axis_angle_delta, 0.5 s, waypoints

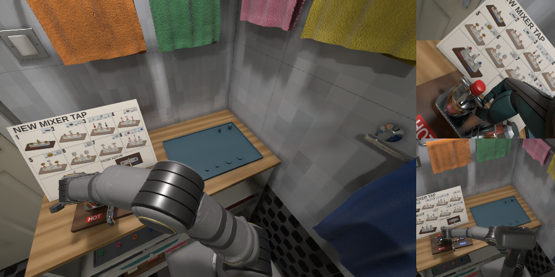R 459 331 68, 4 0 -100, 100 -2 4, 2, tips 13 29 104, 13 50 105, 5 38 54. Base. Camera 13 123 623, 65 -32 -69, -45 -90 0

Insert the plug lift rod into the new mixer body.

position: 1.2 -0.3 5.3; rotation: 0.84 0.35 0.41 2.9; gripper: 0.0; thumb: 0.1 1.3 -0.5; index: 0.2 -1.3 -0.5; middle: 0.0 0.0 0.0
base: 0.0 0.0 0.0
